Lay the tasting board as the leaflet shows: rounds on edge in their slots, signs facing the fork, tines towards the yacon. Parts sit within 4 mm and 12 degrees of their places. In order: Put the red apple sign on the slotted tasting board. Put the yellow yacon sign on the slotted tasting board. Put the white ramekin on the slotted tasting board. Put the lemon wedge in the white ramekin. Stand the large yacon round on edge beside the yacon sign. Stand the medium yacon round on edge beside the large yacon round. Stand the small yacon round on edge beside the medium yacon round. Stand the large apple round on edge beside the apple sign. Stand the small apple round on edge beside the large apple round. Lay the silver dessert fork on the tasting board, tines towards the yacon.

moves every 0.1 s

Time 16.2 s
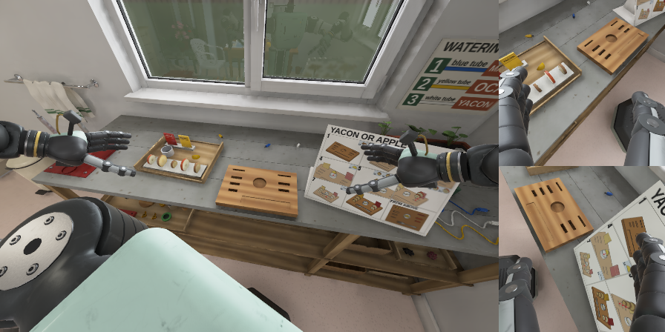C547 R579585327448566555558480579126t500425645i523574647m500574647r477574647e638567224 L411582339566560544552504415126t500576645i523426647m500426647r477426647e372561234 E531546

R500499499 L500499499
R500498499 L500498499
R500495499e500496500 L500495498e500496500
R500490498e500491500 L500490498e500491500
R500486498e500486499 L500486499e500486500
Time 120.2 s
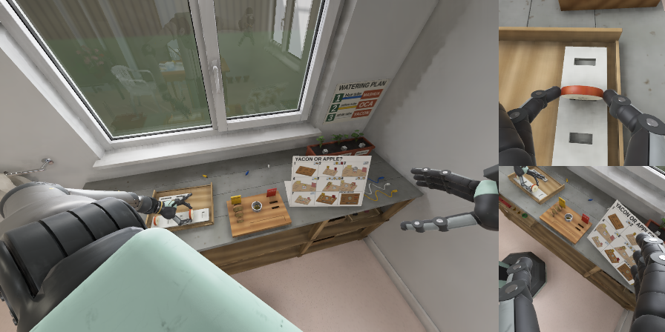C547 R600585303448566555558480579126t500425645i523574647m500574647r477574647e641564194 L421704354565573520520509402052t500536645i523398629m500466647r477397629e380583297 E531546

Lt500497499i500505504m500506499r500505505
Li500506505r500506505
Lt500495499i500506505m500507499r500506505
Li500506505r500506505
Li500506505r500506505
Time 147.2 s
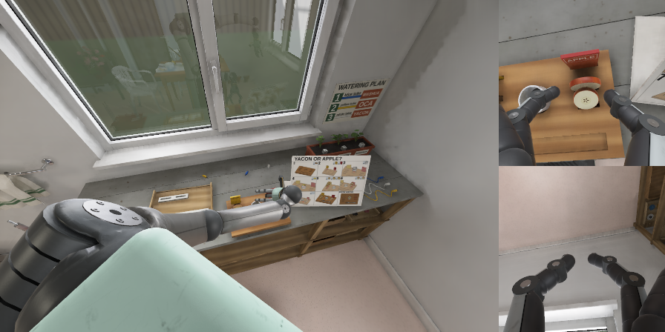C547 R672630236514599502488500599016t500482645i523602629m500515646r477602629e634549169 L536692373485585551599514506056t500538645i523398629m500464646r477398629e466627304 E531546

hold
hold
hold
L499501500495499500500
L500503500490498500500
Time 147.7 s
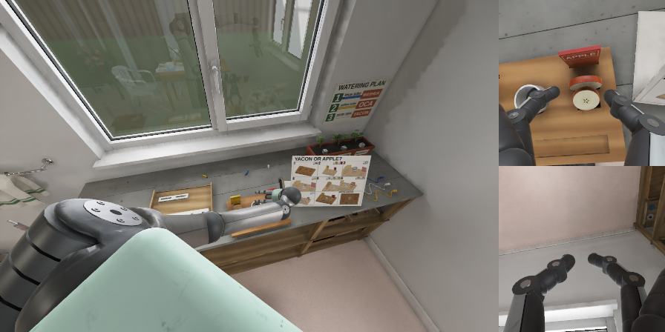C547 R672630236514599502488500599016t500482645i523602629m500515646r477602629e635549169 L536693373485586548599514506056t500538645i523398629m500464646r477398629e468628303 E531546

L500505500488498499500
L499506500486498499500
L499506500485498499500
L500506501485498499500
L499509501486498499500
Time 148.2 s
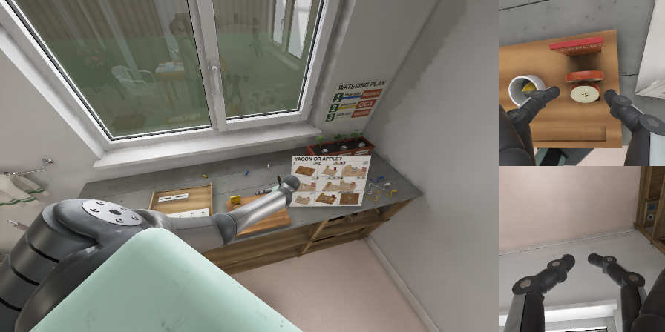C547 R672630236514599502488500599016t500482645i523602629m500515646r477602629e634549169 L537697372485596523599515506056t500538645i523398629m500464646r477398629e478626301 E531546

L499512500487499499500
L500515499492499499500
L500515499497499499500
L498510499
L498502500500500500500
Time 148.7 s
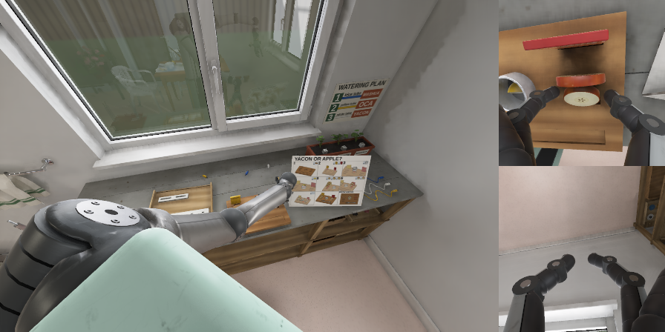C547 R672630236514599502488500599016t500482645i523602629m500515646r477602629e634549169 L537705372485598510599514506056t500538645i523398629m500464646r477398629e486622303 E531546

hold
Lt500498500m500502500
L499499499t500495500m500505500
Lt500491500m500508500
Lt500489500m500511500
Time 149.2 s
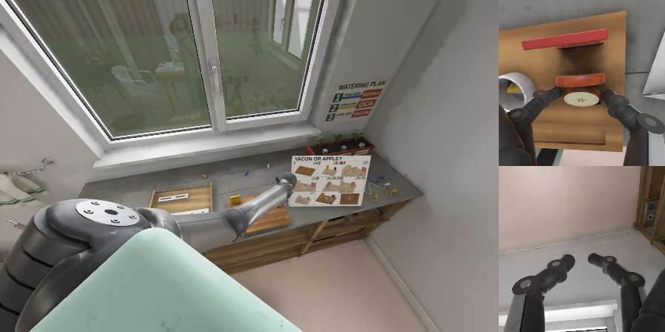C547 R672630236514599502488500599016t500482645i523602629m500515646r477602629e634549169 L537705372485598510599514505046t500533645i523398629m500469646r477398629e486622303 E531546

Lt500497500i500501501m500504500r500501501
Lt500497500i500505504m500506499r500505505
Lt500495499i500506505m500509498r500506505
Li500506505r500506505
Li500506505r500504503
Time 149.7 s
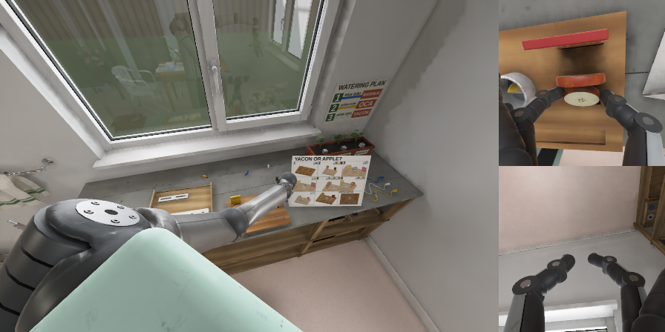C547 R672630236514599502488500599016t500482645i523602629m500515646r477602629e634549169 L537705372485598510599514505042t500531645i523404634m500471647r477406636e486622303 E531546

Li500507505m500507499
Li500507505
hold
L498495500i500504502r500498498
L498491500501500500500
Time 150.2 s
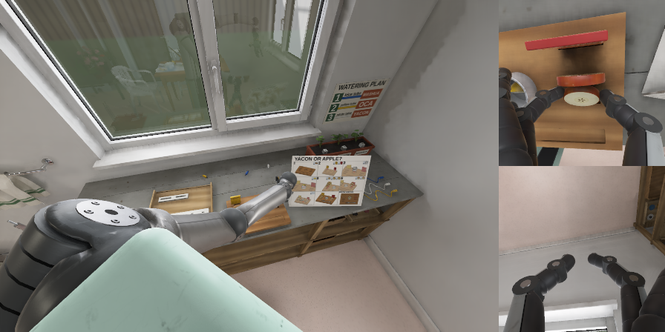C547 R672630236514599502488500599016t500482645i523602629m500515646r477602629e634549169 L537704372485598510599514505042t500531645i523412640m500471647r477410639e486622303 E531546

L499491498507500501500
L500491495514499502500
L500493493517499502500e480511496
L501494494517500502500
L500496494516500502500
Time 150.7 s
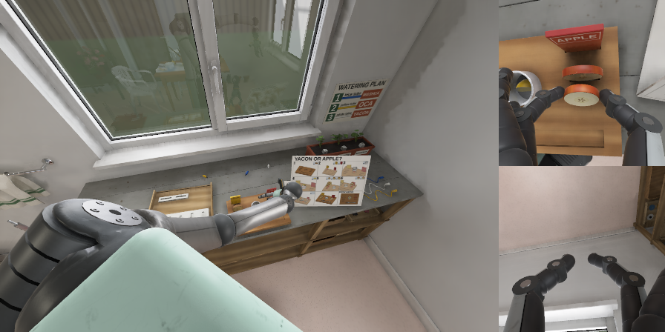C547 R672630236514599502488500599016t500482645i523602629m500515646r477602629e634549169 L538700370481591536598516510042t500531645i523413640m500471647r477411640e477627301 E531546

L500497494516499502500
L500498495516499502500
L500499495517499502500
L500500494517499502500
L500501495517499502500
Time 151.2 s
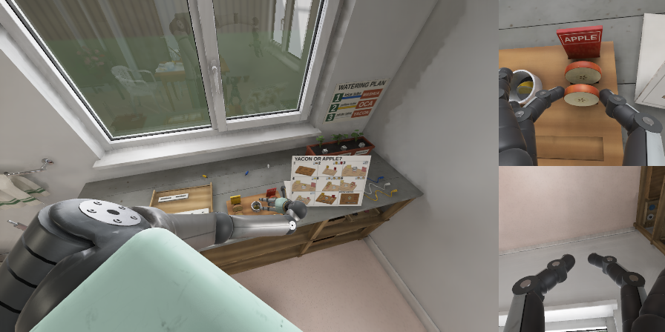C547 R672630236514599502488500599016t500482645i523602629m500515646r477602629e634549169 L538699368477575562597515518042t500531645i523413640m500471647r477411640e475626303 E531546

L500502495516499503500
L501502495516499503500e522495494
L500504495517499502500
L500504496516499502500
L499502497510500501500
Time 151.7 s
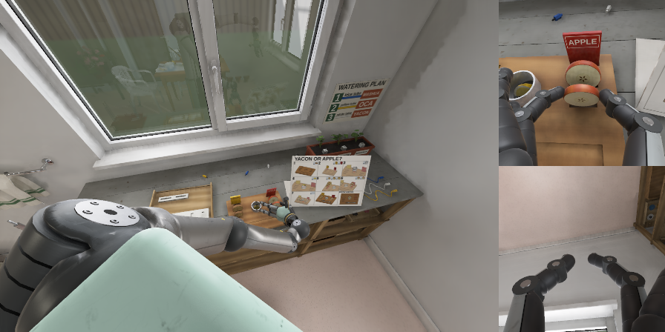C547 R672630236514599502488500599016t500482645i523602629m500515646r477602629e634549169 L539700367473552581596514524042t500531645i523413640m500471647r477411640e486625298 E531546

L499499499
hold
hold
hold
L499501499499499500500
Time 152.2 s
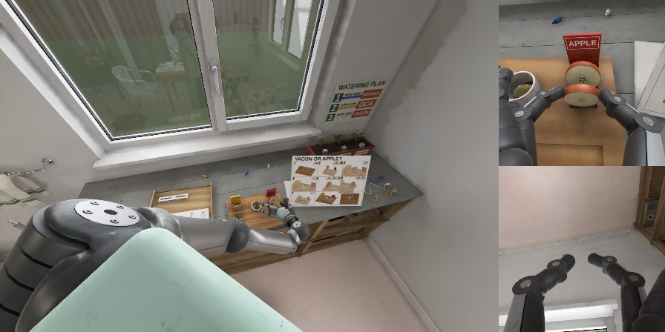C547 R672630236514599502488500599016t500482645i523602629m500515646r477602629e634549169 L539700367473551582596513524042t500531645i523413640m500471647r477411640e488625297 E531546

R499499499 L499502499
L499503500499500500500
L499503500
L499503499
L498504499
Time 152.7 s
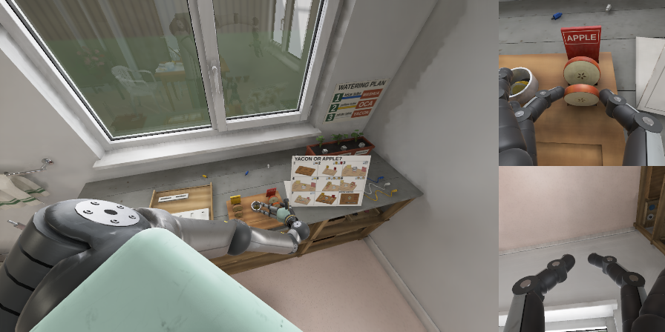C547 R672630236514599502488500599016t500482645i523602629m500515646r477602629e634549169 L539703367472552581596514524042t500531645i523413640m500471647r477411640e489624295 E531546

L498504500e510499491
L499503500
L499503499
L498502500
hold
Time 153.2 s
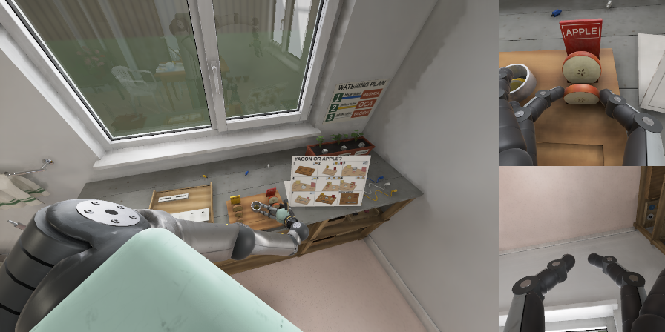C547 R672630236514599502488500599016t500482645i523602629m500515646r477602629e634549169 L539705367472552581596514524042t500531645i523413640m500471647r477411640e492624293 E531546

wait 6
Lt500496499i500501501r500496497
Lt500498500m500503500r500498499
Lt500501500i500500499m500499500r500499500
Li500500499
Lt500501500i500499499m500499500
Lt500501500i500499500
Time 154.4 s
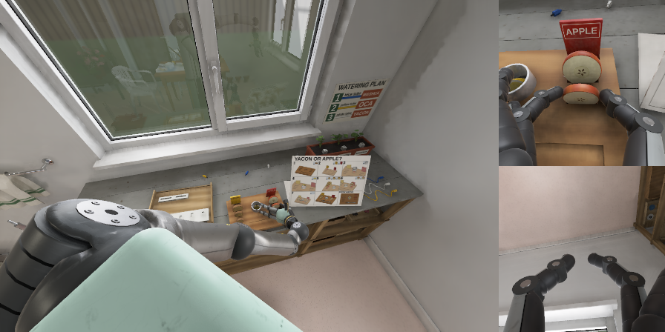C547 R672630236514599502488500599016t500482645i523602629m500515646r477602629e634549169 L539705367472552581596514524045t500532645i523413640m500469647r477412641e492624293 E531546

Lt500503500m500498500
Lt500505500m500496500r500499499
Lt500504500
Li500493496r500493495
L499497500t500501500i500490493m500499500r500487491
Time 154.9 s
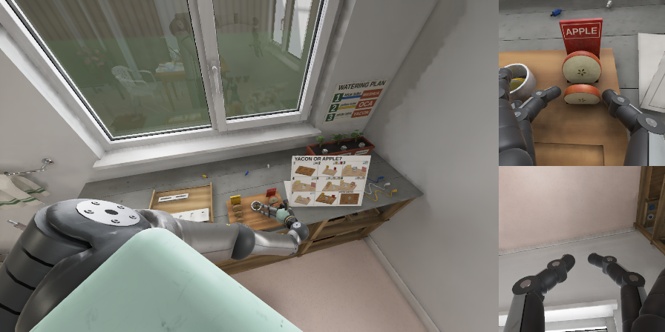C547 R672630236514599502488500599016t500482645i523602629m500515646r477602629e634549169 L539705367472552581596514524053t500536645i523411639m500465647r477414642e492624293 E531546

L499485500i500489492r500489492
L498470501t500501500i500491493
L496465507495499501500t500505500m500496500r500496497
L495467514489497502500t500507500m500493500r500496497
L495474518486496502500i500499499r500496497
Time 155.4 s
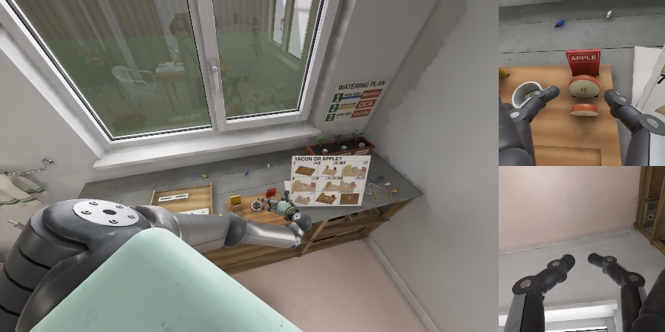C547 R672630236514599502488500599016t500482645i523602629m500515646r477602629e635549169 L538692370471558576596517524059t500539645i523398630m500462647r477404635e484623303 E531546

L496483519485497502500i500499499r500496496
L496492517487497502500r500496496
L496500512491498501500
L498503505495499500500
L498501501
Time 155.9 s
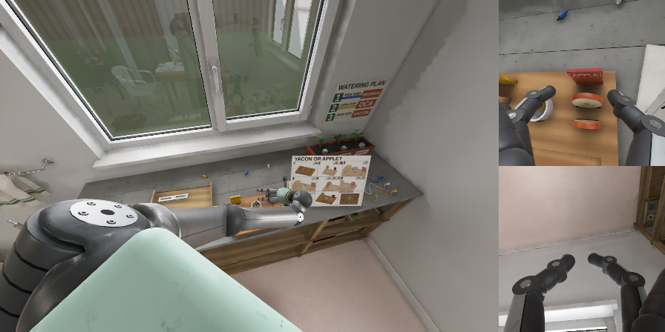C547 R672630236514599502488500599016t500482645i523602629m500515646r477602629e634549169 L537689377466572561594524524066t500543645i523398629m500458647r477403634e484621307 E531546

Lr500496497
hold
L499500499
L499502499496500499500r500496496
L498504500490501497500
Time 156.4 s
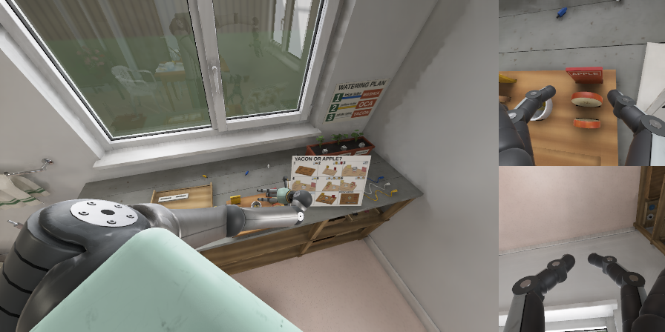C547 R672630236514599502488500599016t500482645i523602629m500515646r477602629e634549169 L537690377466573559594524524066t500543645i523398629m500458647r477400632e484621306 E531546

L498512502488501496500r500496497
L497522503489501496500r500498498
L498526500493500498500r500496496
L499524500497500499500r500498498
L500515499
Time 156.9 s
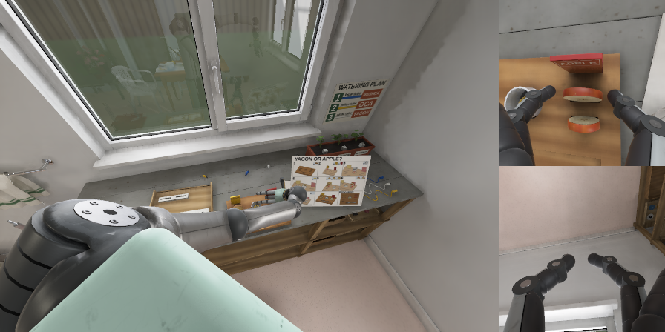C547 R672630236514599502488500599016t500482645i523602629m500515646r477602629e634549169 L537701377470583546595523519067t500543645i523397629m500458647r477398629e487621303 E531546

hold
hold
Lt500499500m500501500
L498499500t500496500m500504500
Lt500492500m500508500
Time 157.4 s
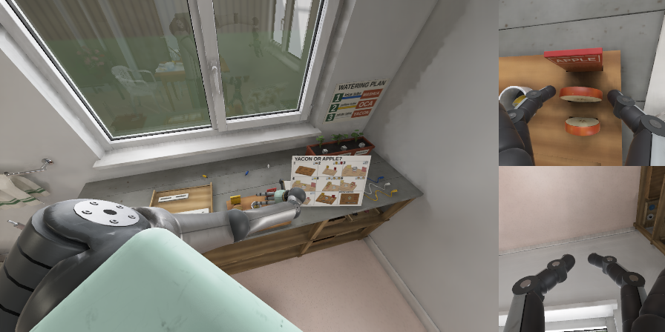C547 R672630236514599502488500599016t500482645i523602629m500515646r477602629e634549169 L537703377471584546596523519066t500542645i523397629m500459647r477397629e488621302 E531546

Lt500489500m500511500
Lt500499500m500502500
Lt500496499i500503503m500507498r500503503
Li500506505m500507498r500506505
Lt500495499r500506505
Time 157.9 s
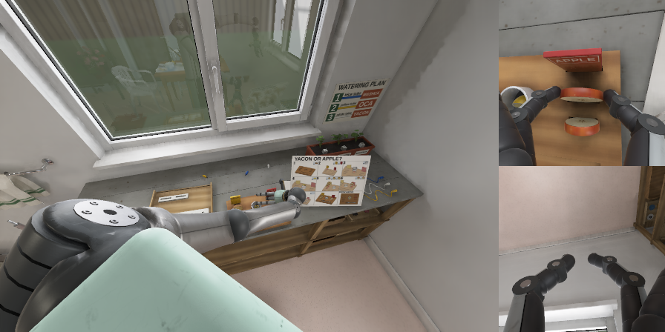C547 R672630236514599502488500599016t500482645i523602629m500515646r477602629e634549169 L537703377471584546596523519052t500536645i523400631m500466646r477399631e488621302 E531546

Lt500495499i500506505m500506499r500506505
Li500506505r500506505
Li500506504r500506505
Li500502502r500503502
L499499498504500501500
